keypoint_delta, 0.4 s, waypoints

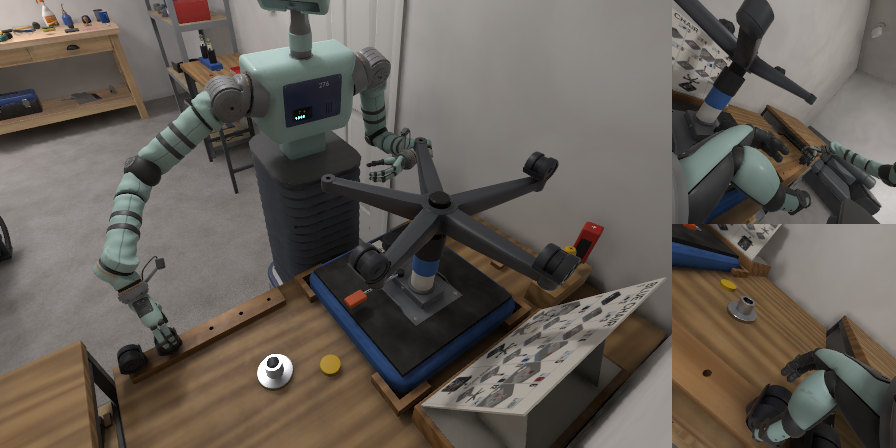R -440 747 506, 11 99 7, 54 0 -84, 65, tips 12 1 104, 18 78 105, 4 78 105. L 91 572 950, -99 9 -7, -7 0 100, 50, tips 12 -8 105, 18 -71 105, 3 -70 105. Base. Camera 839, -2 64 77, 100 3 0

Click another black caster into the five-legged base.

R500524500503500497496500503t500500500i500500500m500500500 L500500500500500505501499496t500500500i500500500m500500499 B500500500
